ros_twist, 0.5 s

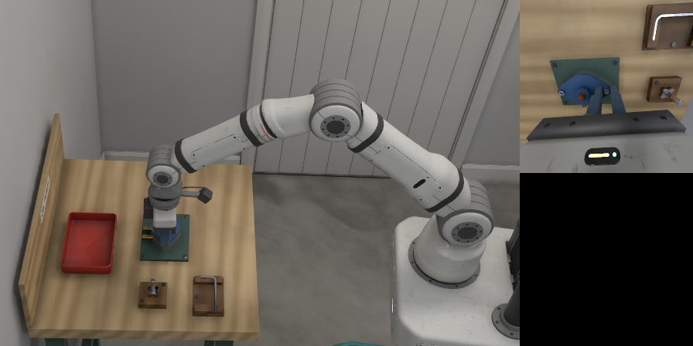R 695 41 53, -1 0 -100, -18 98 0, 15. Camera 493 1197 1427, 1 -71 -70, -99 -10 9

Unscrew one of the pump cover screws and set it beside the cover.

twist: {linear: {x: 0.000, y: -0.001, z: -0.001}, angular: {x: -0.02, y: 0.00, z: -2.01}}
gripper: {position: 0.015}
